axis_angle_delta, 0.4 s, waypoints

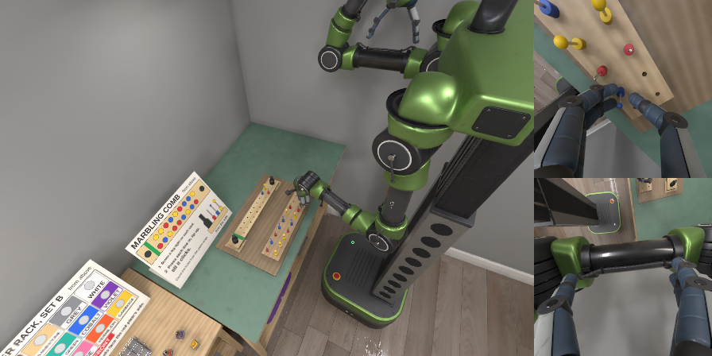R 260 -220 1526, 0 0 -100, 100 0 0, 126, tips 0 -75 146, 12 74 147, -12 74 147. L 421 107 854, 0 0 -100, 81 -59 0, 15, tips 0 16 146, 12 -15 147, -12 -15 147. Base. Camera 77 759 1898, 42 -50 -76, -83 -55 -9

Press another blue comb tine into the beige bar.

right position: 0.0 0.0 0.0
left position: 0.0 0.0 -1.1; rotation: 0.35 0.84 -0.41 0.1; thumb: 0.0 0.0 0.0; index: 0.0 0.1 0.0; middle: 0.0 0.0 0.0
base: 0.0 0.0 0.0
